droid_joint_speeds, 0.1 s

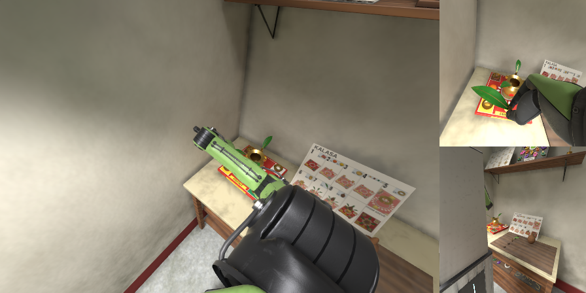R joints 12 38 97 -111 107, 443 -486 1049, 18 -4 -98, -37 -93 -3, 0, tips 15 36 124, 16 55 126, 7 45 63, -10 43 56. Torso joints 892. Base. Head -50 45. Camera 102 -63 1650, 46 -54 -71, -77 -64 0

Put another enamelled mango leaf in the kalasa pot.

[0.03, 0.16, -0.31, 0.28, 0.23, 1.00, 0.000, 0.000, 0.000, 0.000, 0.000, 0.000, 0.000, 0.000, 0.000, 0.000, 0.000, 0.000, 0.000, 0.000, 0.000, 0.00, 0.00, 0.00]
